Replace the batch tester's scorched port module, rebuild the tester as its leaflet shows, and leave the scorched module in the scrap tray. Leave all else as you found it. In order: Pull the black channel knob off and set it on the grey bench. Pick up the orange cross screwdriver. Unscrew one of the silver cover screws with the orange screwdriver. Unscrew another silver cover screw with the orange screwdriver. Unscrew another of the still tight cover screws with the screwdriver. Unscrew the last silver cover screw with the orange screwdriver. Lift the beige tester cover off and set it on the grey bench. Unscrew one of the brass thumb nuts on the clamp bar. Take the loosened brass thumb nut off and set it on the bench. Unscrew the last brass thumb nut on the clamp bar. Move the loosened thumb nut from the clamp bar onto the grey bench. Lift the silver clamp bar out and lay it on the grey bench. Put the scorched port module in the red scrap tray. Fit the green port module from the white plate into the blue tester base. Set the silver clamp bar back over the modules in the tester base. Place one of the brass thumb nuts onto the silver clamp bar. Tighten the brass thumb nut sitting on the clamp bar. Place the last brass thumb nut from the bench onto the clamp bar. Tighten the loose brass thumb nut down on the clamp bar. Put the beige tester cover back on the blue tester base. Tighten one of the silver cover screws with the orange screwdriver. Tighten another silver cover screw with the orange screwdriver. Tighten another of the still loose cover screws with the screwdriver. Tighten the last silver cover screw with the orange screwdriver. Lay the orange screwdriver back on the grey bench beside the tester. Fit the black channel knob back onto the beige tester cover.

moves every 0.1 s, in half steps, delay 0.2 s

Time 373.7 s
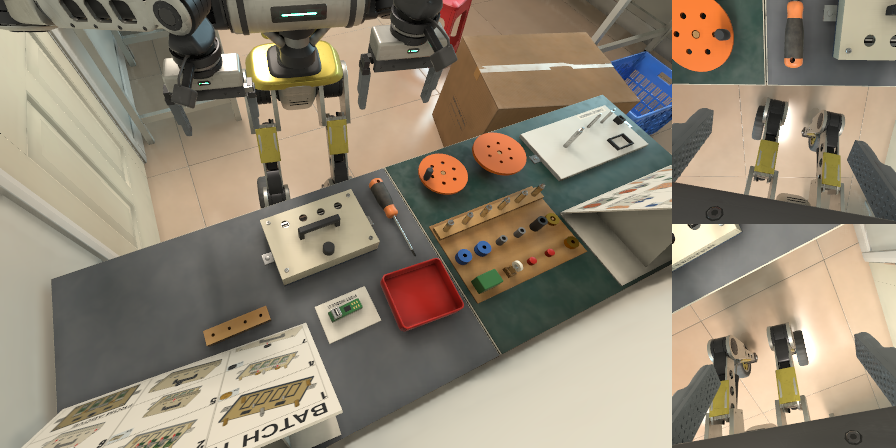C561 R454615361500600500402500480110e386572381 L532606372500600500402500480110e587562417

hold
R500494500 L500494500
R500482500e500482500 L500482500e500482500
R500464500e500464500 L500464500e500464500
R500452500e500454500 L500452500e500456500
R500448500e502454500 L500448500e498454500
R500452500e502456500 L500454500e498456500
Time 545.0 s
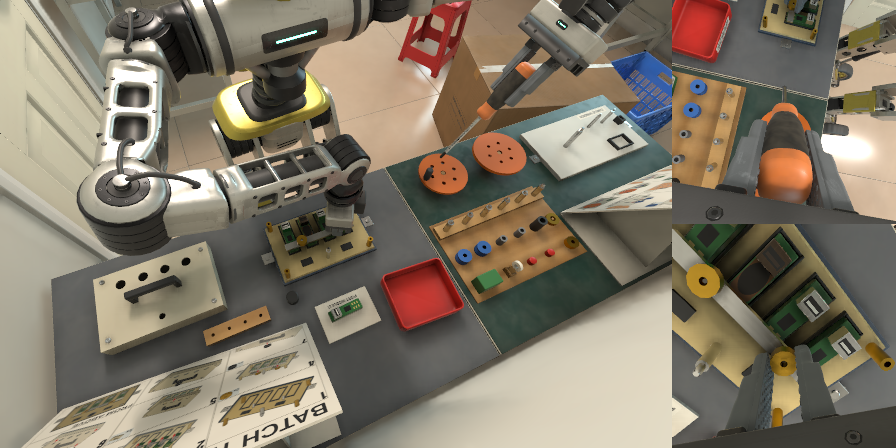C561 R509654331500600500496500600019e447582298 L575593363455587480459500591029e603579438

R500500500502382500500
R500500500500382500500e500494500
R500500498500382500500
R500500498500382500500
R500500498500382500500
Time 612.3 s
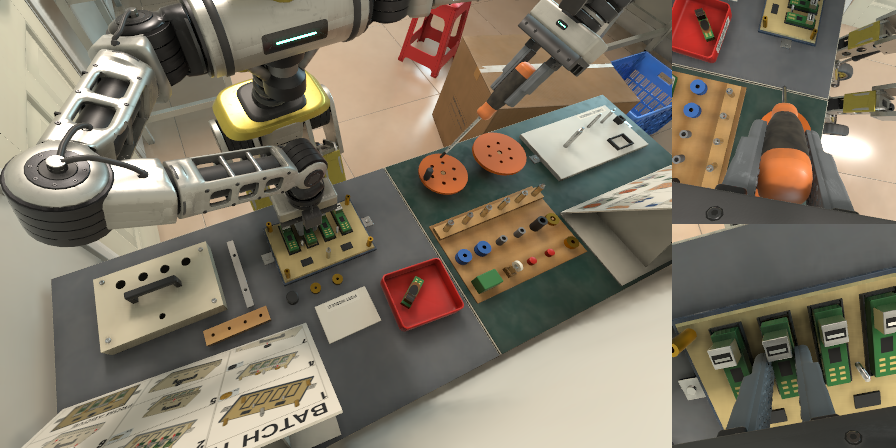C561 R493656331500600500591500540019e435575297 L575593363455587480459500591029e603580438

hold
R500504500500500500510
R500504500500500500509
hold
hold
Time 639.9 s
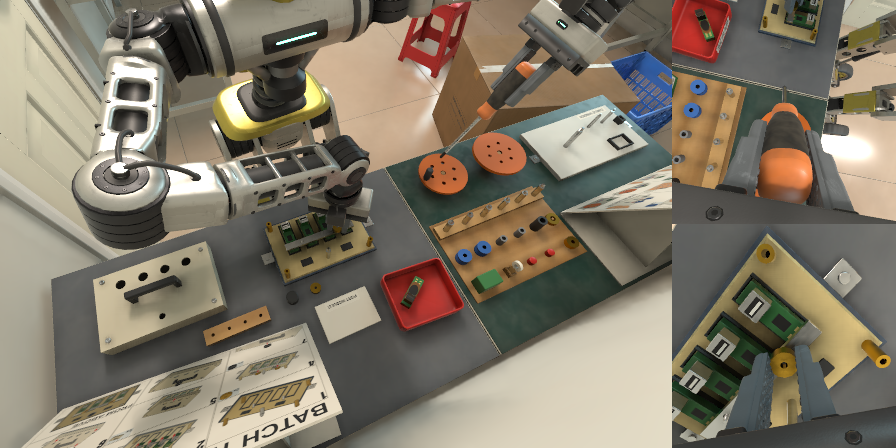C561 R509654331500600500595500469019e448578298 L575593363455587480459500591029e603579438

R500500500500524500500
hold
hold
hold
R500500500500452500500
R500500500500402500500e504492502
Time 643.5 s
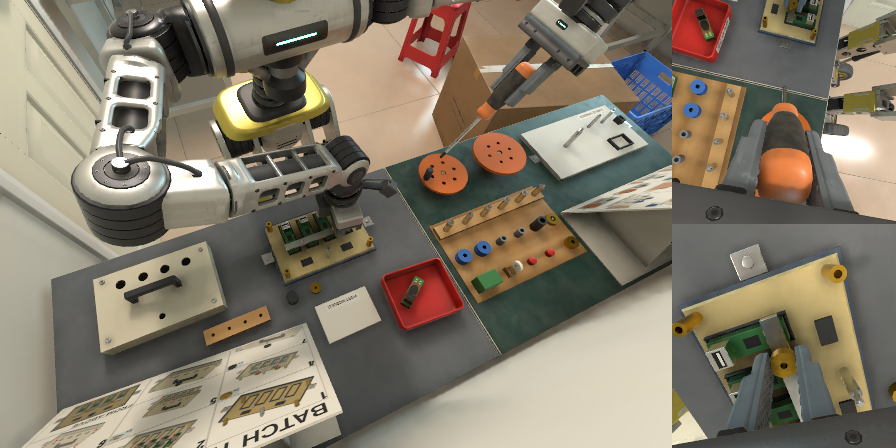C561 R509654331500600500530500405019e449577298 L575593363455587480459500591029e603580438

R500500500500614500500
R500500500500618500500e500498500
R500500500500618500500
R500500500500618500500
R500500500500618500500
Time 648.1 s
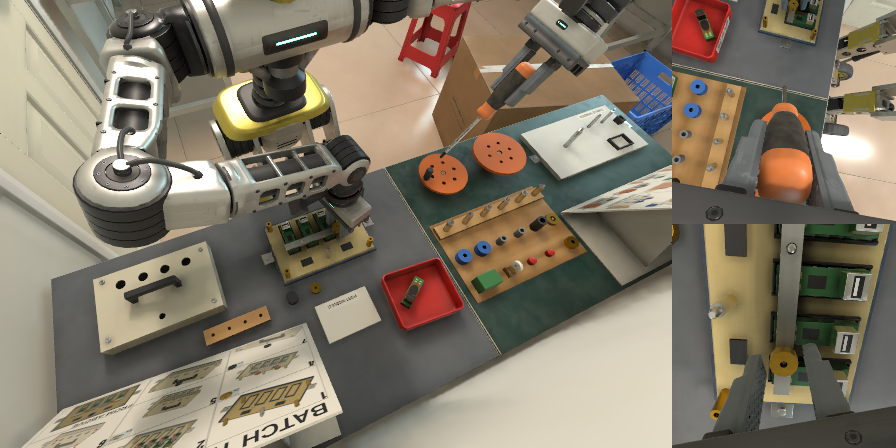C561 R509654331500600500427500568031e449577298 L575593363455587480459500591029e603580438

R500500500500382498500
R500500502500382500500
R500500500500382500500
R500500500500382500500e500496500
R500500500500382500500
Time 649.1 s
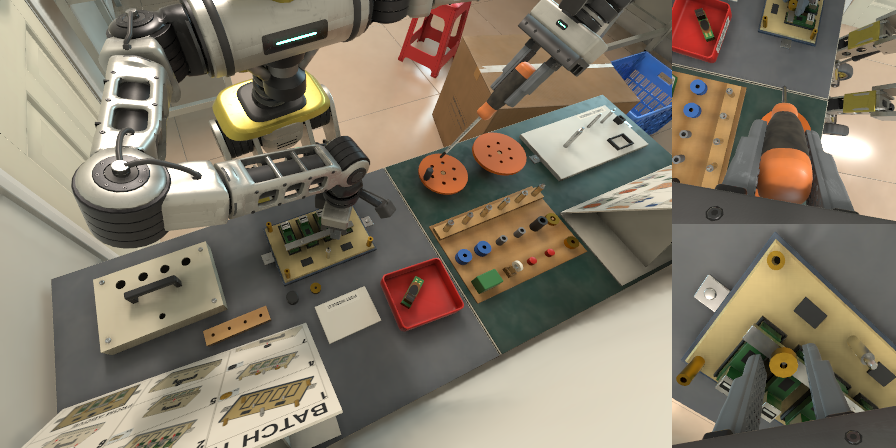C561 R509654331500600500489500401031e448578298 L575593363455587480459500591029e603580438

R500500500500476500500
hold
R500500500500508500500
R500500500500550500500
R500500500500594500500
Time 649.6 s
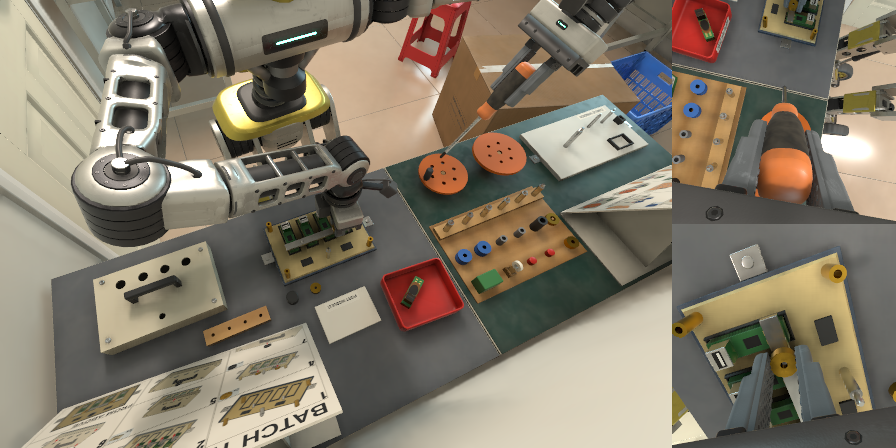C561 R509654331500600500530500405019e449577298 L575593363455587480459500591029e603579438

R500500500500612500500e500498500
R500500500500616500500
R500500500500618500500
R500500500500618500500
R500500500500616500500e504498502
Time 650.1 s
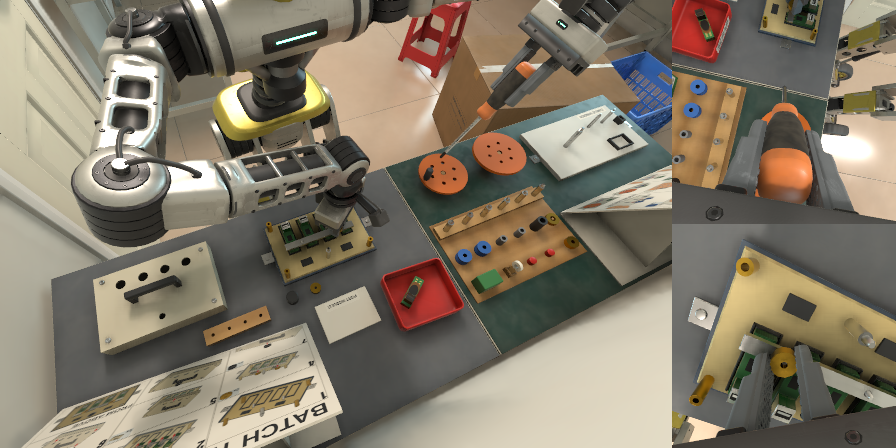C561 R509654331500600500444500417019e449577298 L575593363455587480459500591029e603579438

R500500500500616500500
R500500500500618500500
R500500500500618500500
R500500500500616500500
R500500500500616500500e500496500
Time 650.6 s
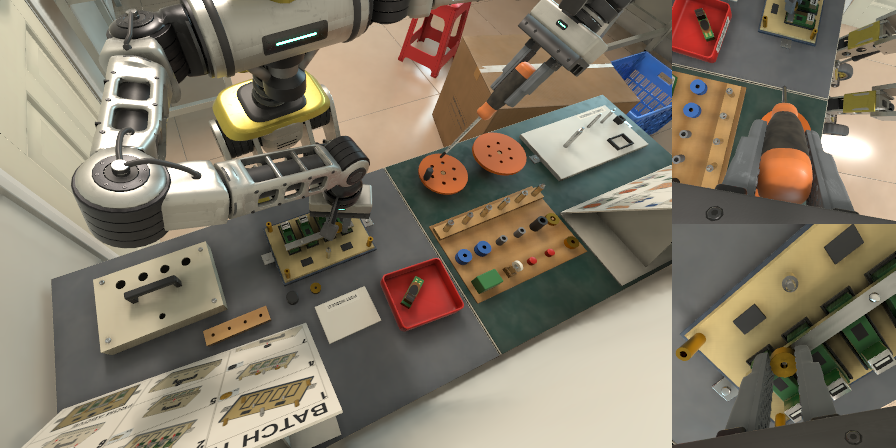C561 R509654331500600500401500513019e448577298 L575593363455587480459500591029e603580438

R500500500500618500500
R500500500500618500500
R502500500500618500500
R502500500500618500500
R502500500500618500500e502500500
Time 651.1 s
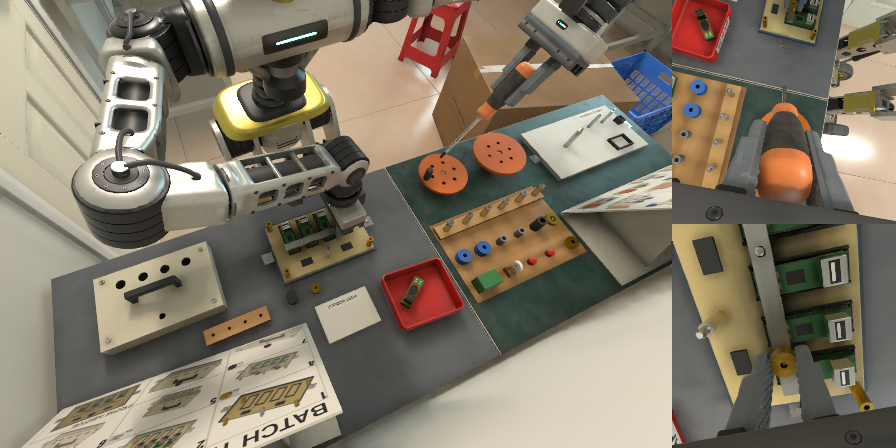C561 R509654331500600500466500594019e448578298 L575593363455587480459500591029e603580438

R500500500500616500500
R500500500500616500500
R500500500500618500500e504498502
R500500500500618500500
R500500500500618500500
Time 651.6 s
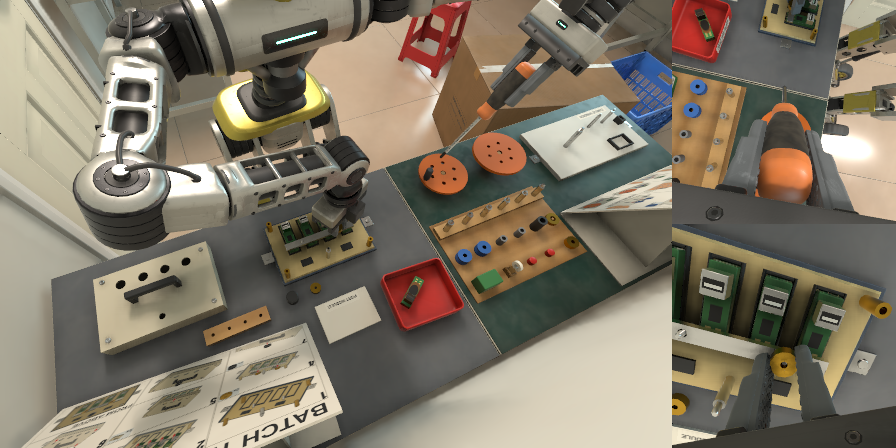C561 R509654331500600500568500573019e448579298 L575593363455587480459500591029e603579438

R500500500500620500500
R500500500500622500500
R500500500500620500500e500498500
R500500500500612500500
R500500500500570500500
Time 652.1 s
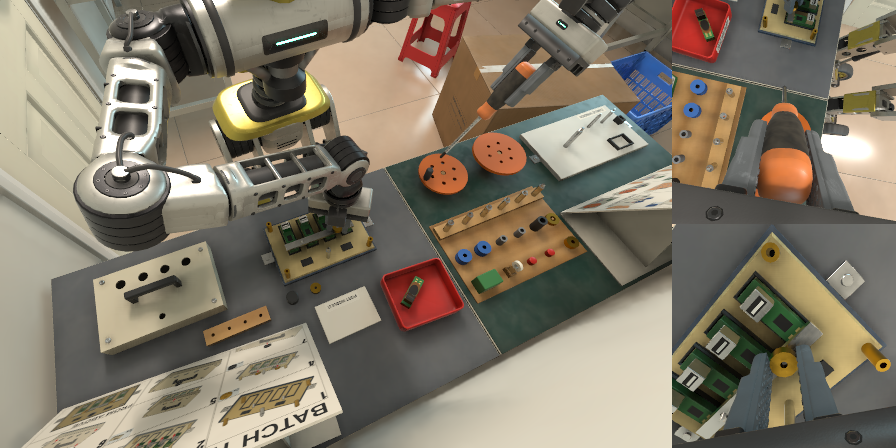C561 R509654331500600500596500472021e448579298 L575593363455587480459500591029e603580438

hold
R500500500500506500500
hold
hold
R500500500500502500512
hold
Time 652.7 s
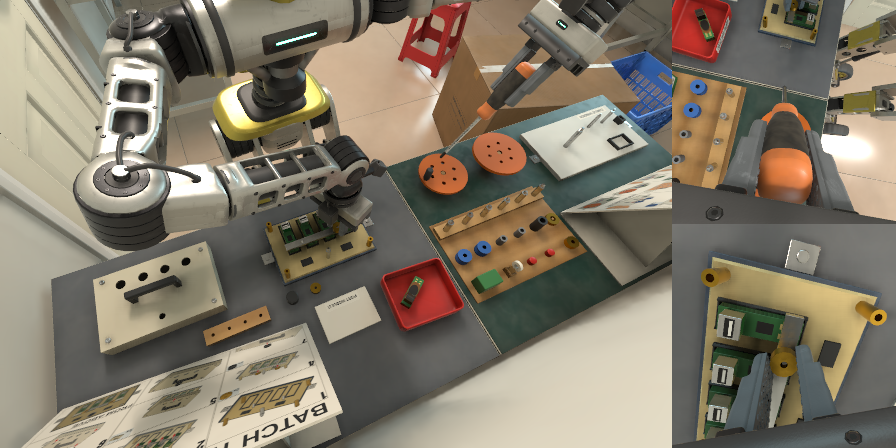C561 R509654331500600500577500436020e448579298 L575593363455587480459500591029e603580438

hold
hold
R500496500
R500478500
R498458494500496500500
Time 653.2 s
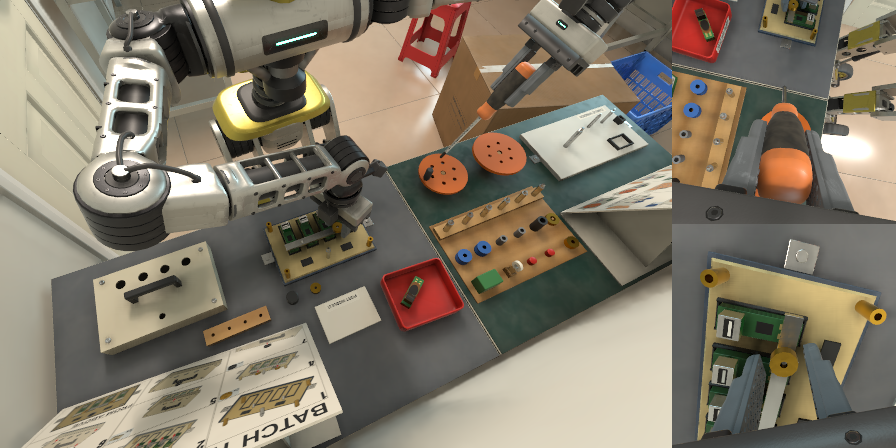C561 R509654331500600500576500435032e448579298 L575593363455587480459500591029e603580438

R492456471500472500500
R484466443502444500500
R477486422502422500500
R474500410500412500500
R472506410498410500500e450504497
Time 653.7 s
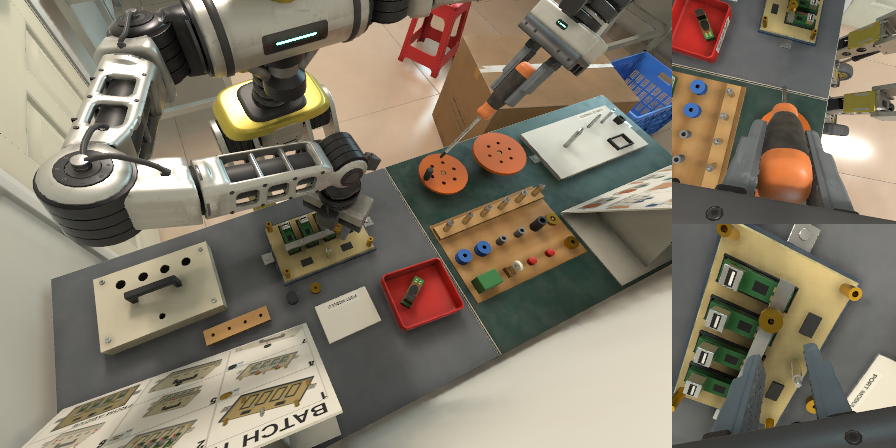C561 R507645323500600500591500459032e442575297 L575593363455587480459500591029e603580438

R474506414498412500500e462500499
R479504428500428500500
R483502449500446500500
R492502473498470500500
hold
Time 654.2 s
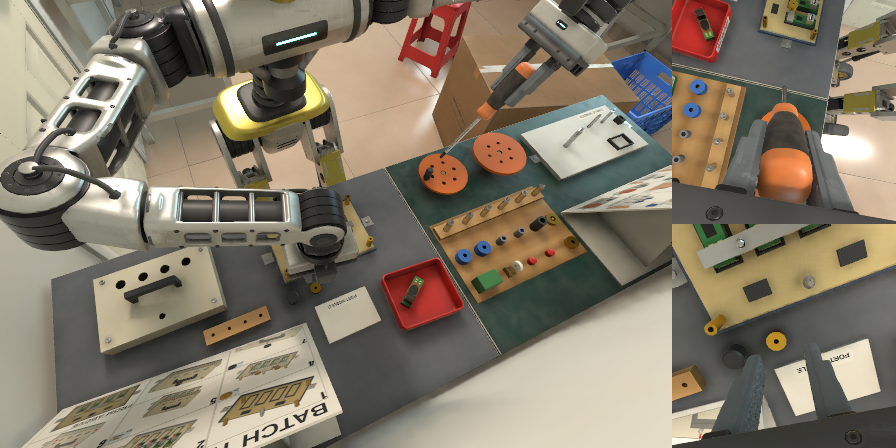C561 R500646301500600501595500532032e430576297 L575593363455587480459500591029e603580438

R500500498
R500500500
R500502500500500500500
R498518504500494500500
R497538508500488500500
R495554508500486500500
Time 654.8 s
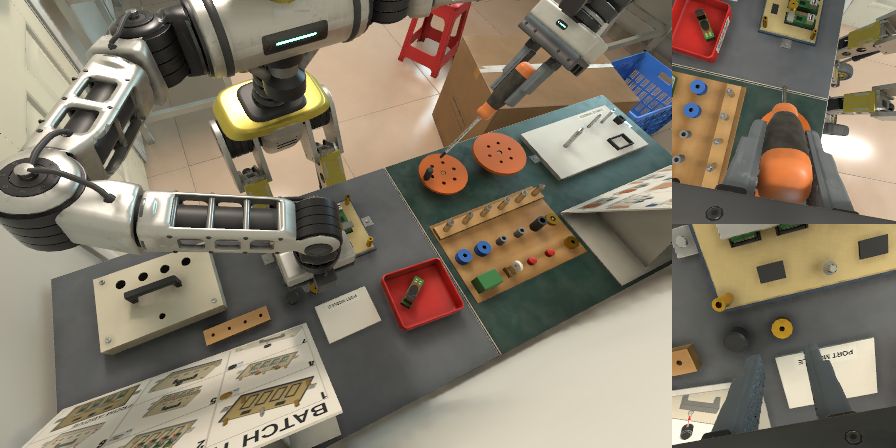C561 R499647299500600500591500541032e428577297 L575593363455587480459500591029e603580438

R498558506500486500500
R498548504
R500532502
R500516502
R500506500
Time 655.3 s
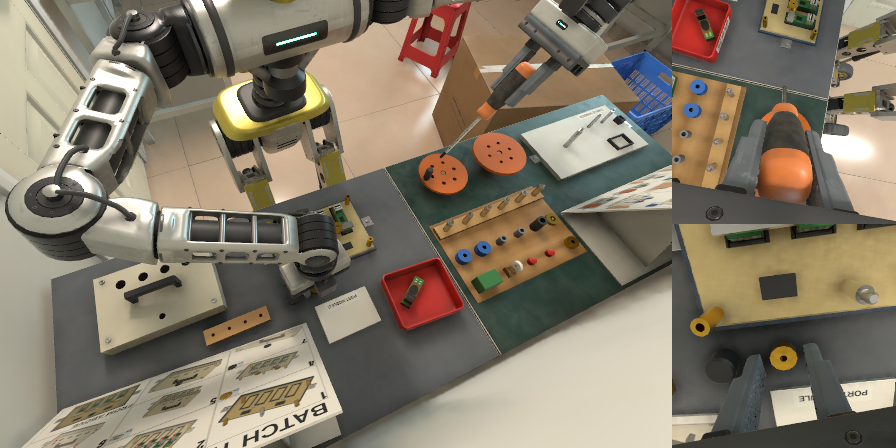C561 R498660300500600500587500550032e430583296 L575593363455587480459500591029e603580438

hold
R500500500500500500468
hold
hold
hold
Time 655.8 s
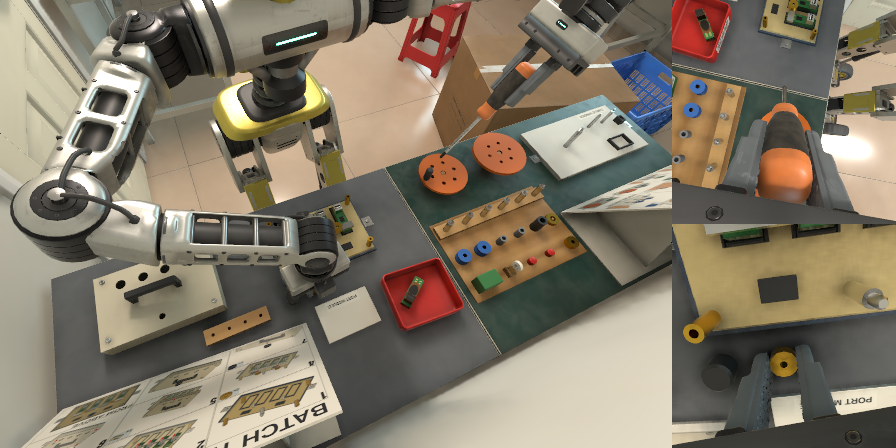C561 R498662300500600500587500550020e430584296 L575593363455587480459500591029e603580438

hold
hold
R500482500500472500500
R500460500500440500500
R500442500500416500500
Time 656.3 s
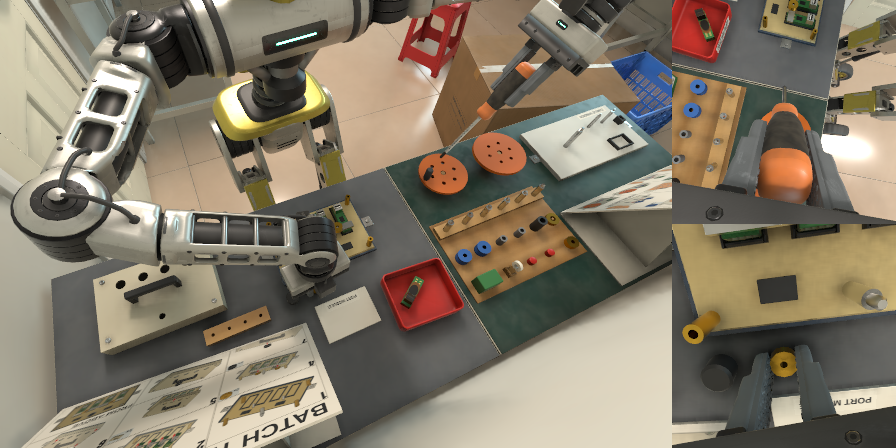C561 R498661300500600500585500552019e430584296 L575593363455587480459500591029e603580438

R500436500500400500500e494468502
R498438504500392500500e492464503
R495446510500390500500
R495464516502390500500
R495480522502390500500
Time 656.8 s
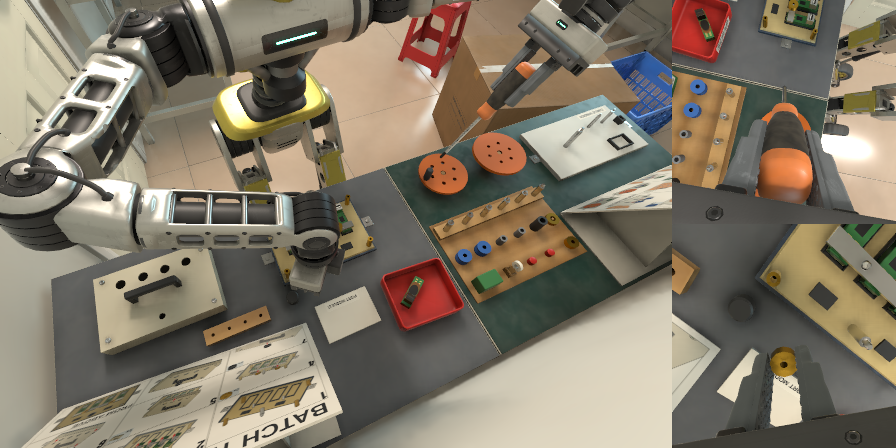C561 R498646301500600499515501599019e428577297 L575593364455587480459500591029e603579438

R492494528500390500500
R490498529500390500500e494500500
R488500531500392500500e496494502
R490500531500392500500
R490500531500390500500
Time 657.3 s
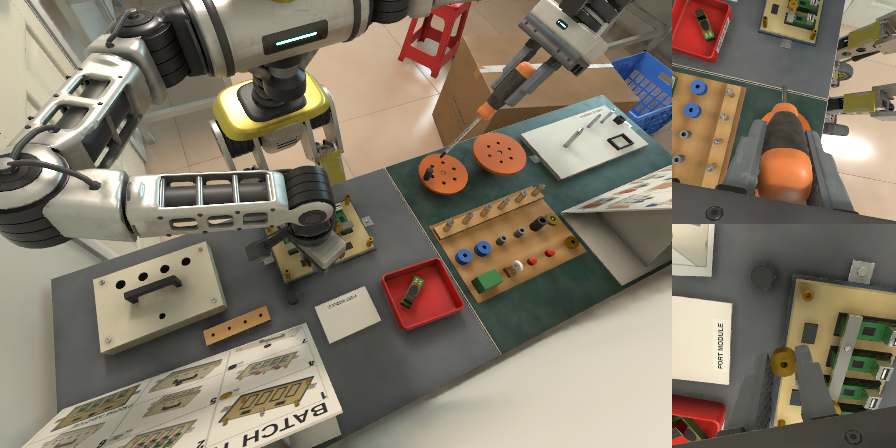C561 R496642308500600500423500563019e426576297 L575593363455587480459500591029e603580438

R490498531500390500500
R490500531500390500500
R490500531502390500500e500498500
R490500531502390502500
R492502530500394500500
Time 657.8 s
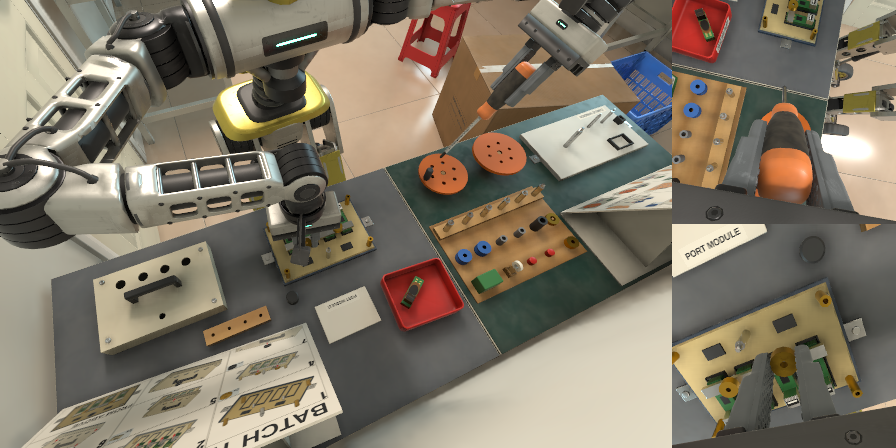C561 R493642316500600500406500466019e424576297 L575593363455587480459500591029e603580438

R492512524500418500500
R495518516500446500500
R497514508500474500500
R500506502500492500500
hold
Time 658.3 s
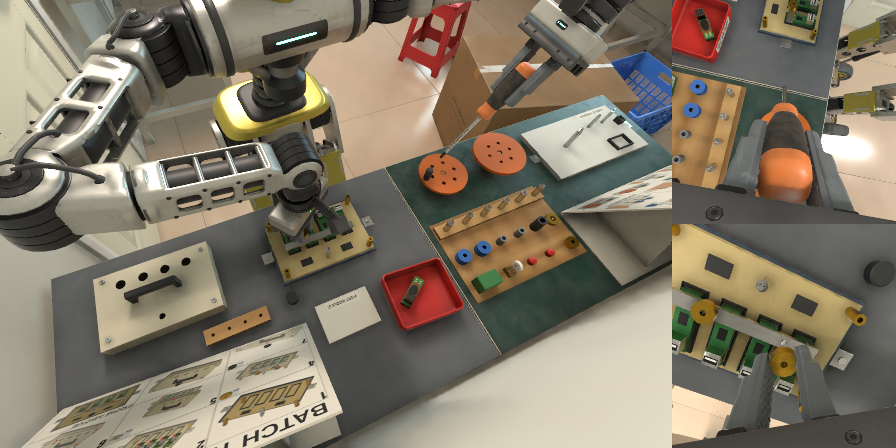C561 R491644323500600500454500411019e425578297 L575593363455587480459500591029e603580438

R500500500500500500500
R500502502
R498518502
R496536502
R496536502
R498526502
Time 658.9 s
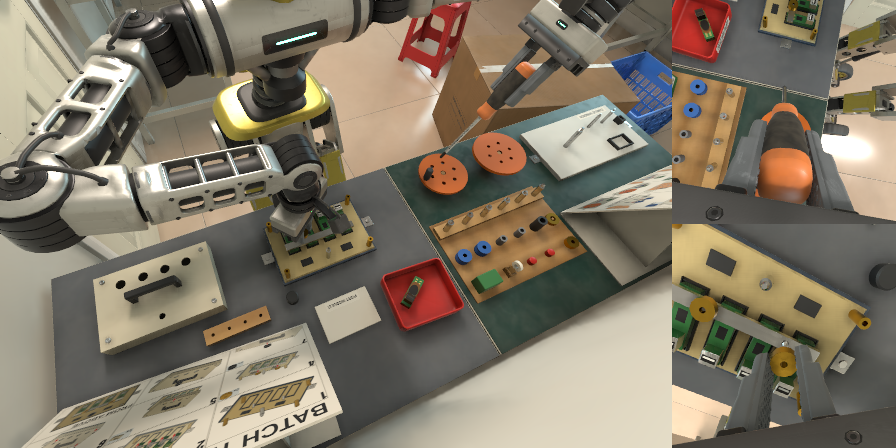C561 R491646323500600500456500410019e425579297 L575593363455587480459500591029e603580438

R498520502
R500516500e504504500
R500510500e504500500
Re502500500
hold
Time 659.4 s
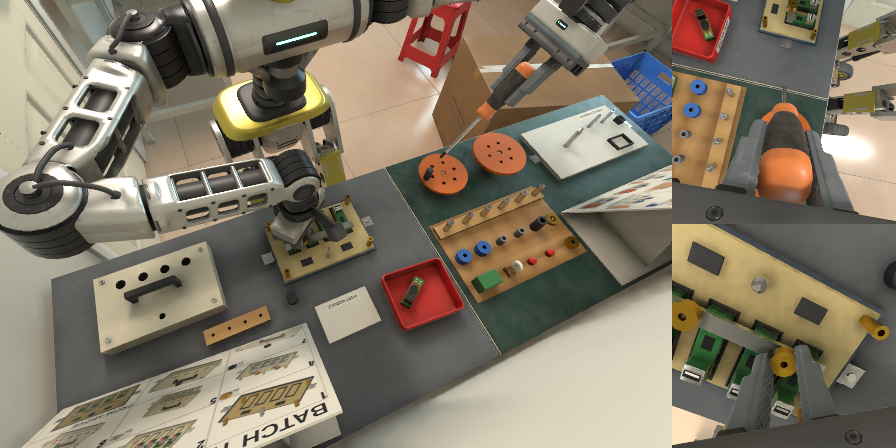C561 R491653323500600500455500410019e426583296 L575593363455587480459500591029e603580438

hold
R500502500500546500500
R500502500500594500500
R500500500500612500500
R500500500500614500500e498504500
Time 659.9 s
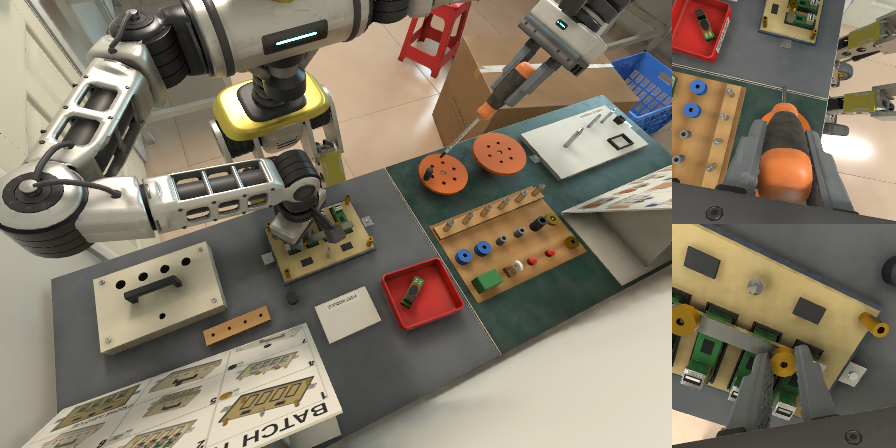C561 R491653323500600500444500417019e426583296 L575593363455587480459500591029e603580438

R500500500500614500500
R500500500500614500500
R500500500500614500500
R500500500500612500500e498504500
R500500500500612500500
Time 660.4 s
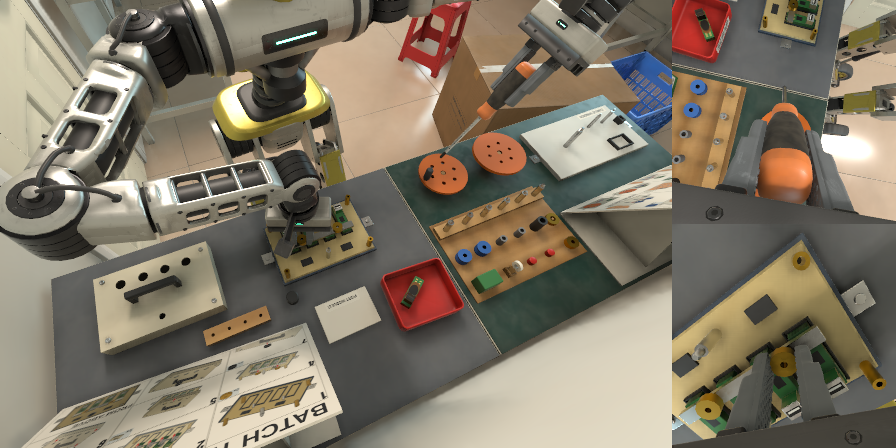C561 R491653323500600500400500508019e425585296 L575593363455587480459500591029e603579438

R500500500500612500500
R500500500500614500500
R500500500500614500500e500502500
R500500500500612500500 Le500498498
R500500500500612502500
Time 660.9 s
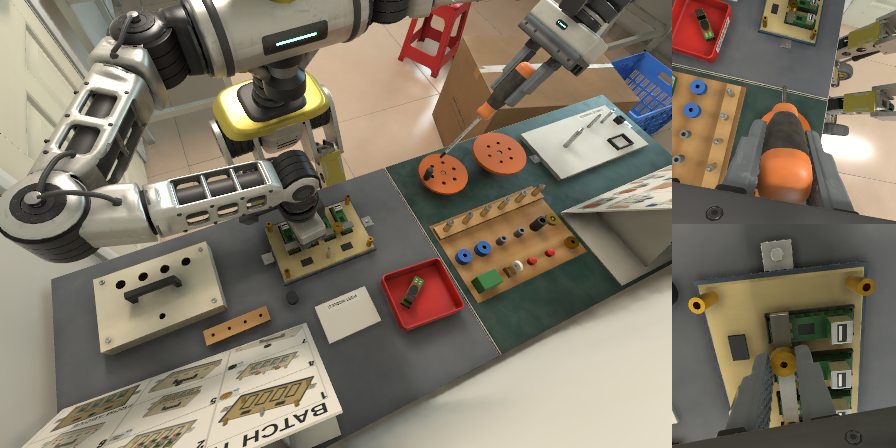C561 R491654323500600500458500591019e424587297 L575593363455587480459500591029e603580438

R500500500500614502500
R500500500500614500500
R500500500500612500500
R500500500500612500500
R500500500500614500500
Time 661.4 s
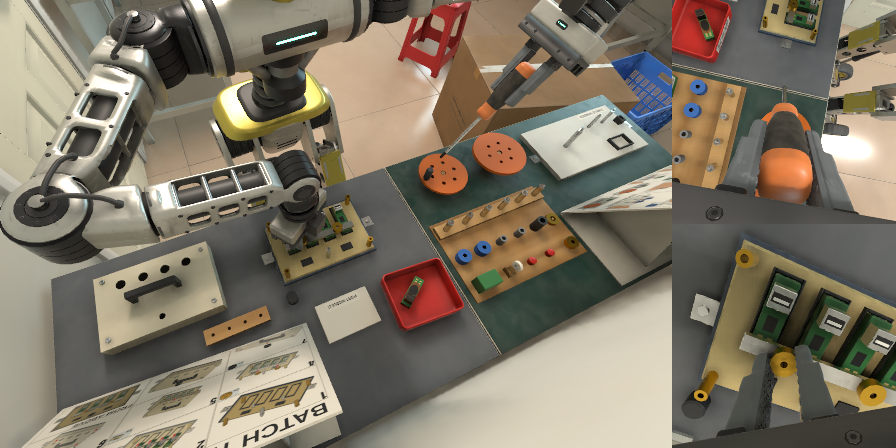C561 R491654323500600500559500581019e424588297 L575593363455587480459500591029e603580438

R500500500500614500500
R500500500500614500500e498504500
R500500500500612500500
R500500500500612502500
R500500500500606500512
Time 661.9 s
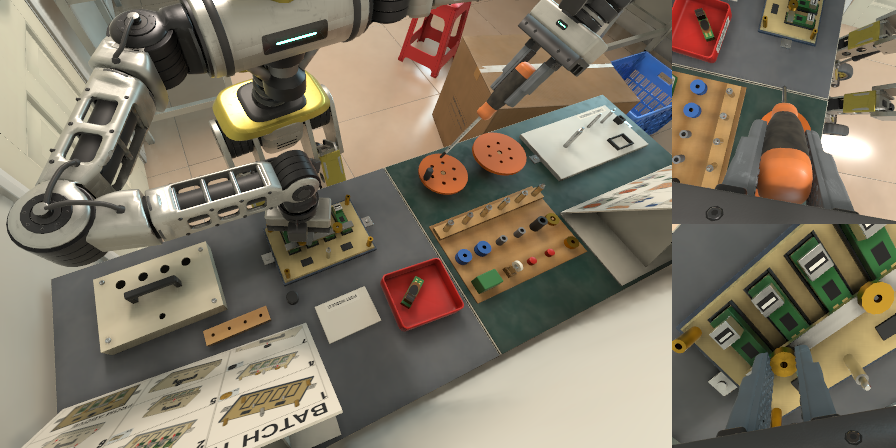C561 R491654323500600500599500488019e424591297 L575593363455587480459500591029e603580438

R500500500500568500500
hold
hold
R500502500500492500500
R500500500500452500500
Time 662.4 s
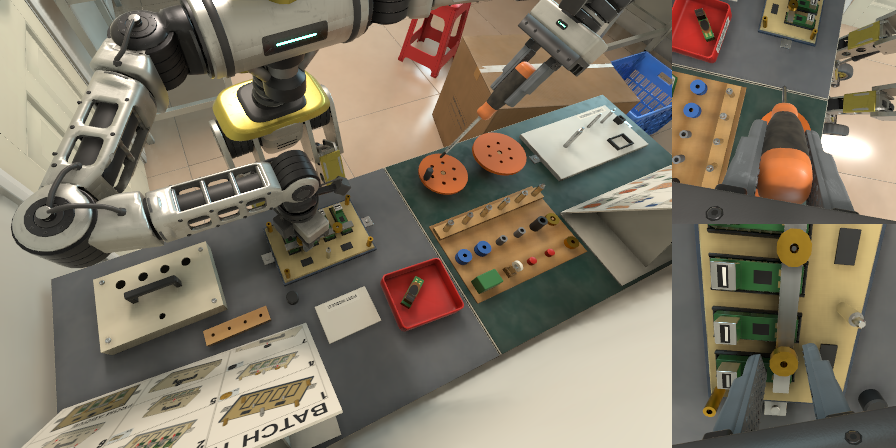C561 R491654323500600500566500425031e423594297 L575593363455587480459500591029e603580438

R500500500500406500500e500486498
R500500500500386500500
R500500500500382500500
R500500500500382500500
R500500500500382500500e502486498
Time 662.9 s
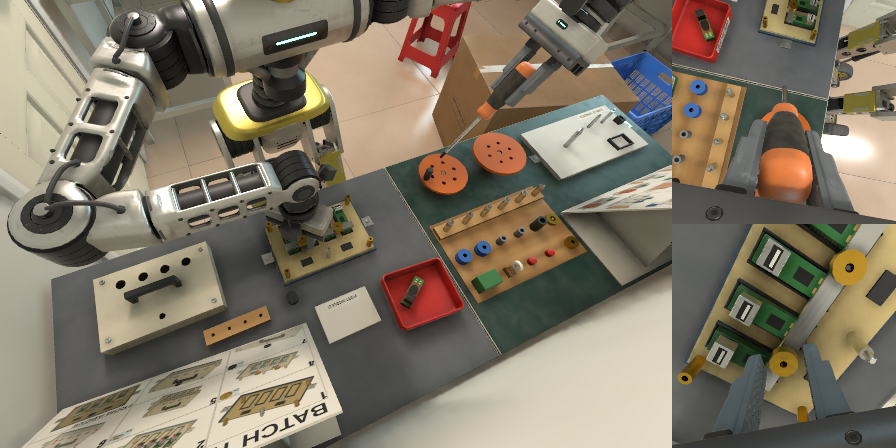C561 R491654323500600500596500473031e424592297 L575593363455587480459500591029e603580438

R500500500500382500500
R500500500500382500500
R500500500500382500500
R500500500500382500500e504490500
R500500500500382500500
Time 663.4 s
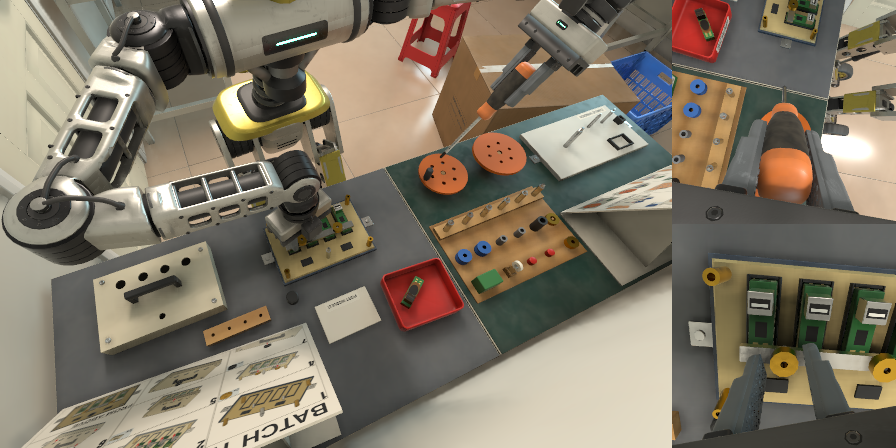C561 R491654323500600500567500574031e424589297 L575593363455587480459500591029e603580438

R500500500500382500500
R500500502502382500500
R500500500502382500500e498488498
R500500500500382500500 Le500502498
R500498500500382500500
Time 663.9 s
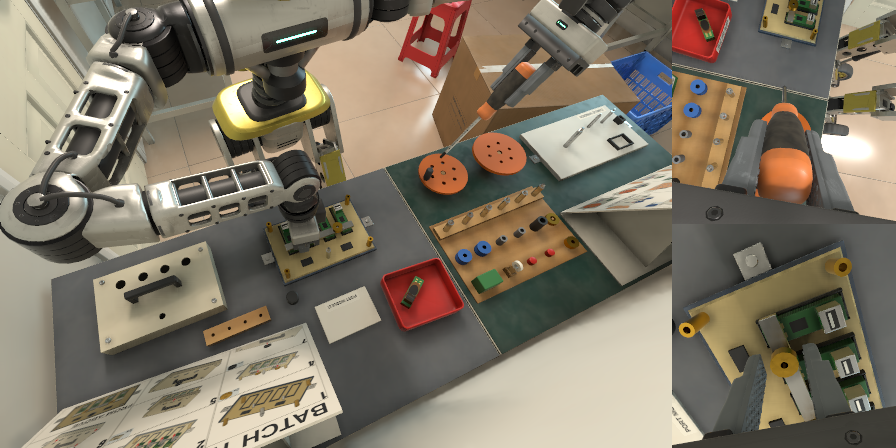C561 R491654323500600500463500593031e425587297 L575593363455587480459500591029e603579438

R500498500500382500500
R500502500500382500500
R500500500502382500500
R500500500502382500500
R500500500500384500500e504488500
